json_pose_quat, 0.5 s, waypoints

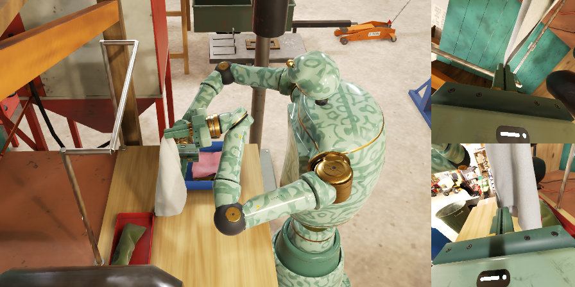R 512 62 195, 1 99 -10, 100 -1 0, 2. L 535 110 419, 99 9 -15, -13 95 -29, 2. Base. Camera 403 1072 1235, 0 -75 -66, -100 1 0
{"right": {"position": [0.512, 0.062, 0.195], "rotation": [0.471, -0.530, -0.521, -0.475], "gripper": 0.002}, "left": {"position": [0.535, 0.110, 0.419], "rotation": [0.650, -0.144, 0.743, -0.067], "gripper": 0.002}, "base": [0.000, 0.000, 0.000]}

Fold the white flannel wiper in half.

{"right": {"position": [0.506, 0.059, 0.201], "rotation": [0.401, -0.593, -0.473, -0.514], "gripper": 0.000}, "left": {"position": [0.530, 0.116, 0.421], "rotation": [0.637, -0.163, 0.750, -0.068], "gripper": 0.000}}
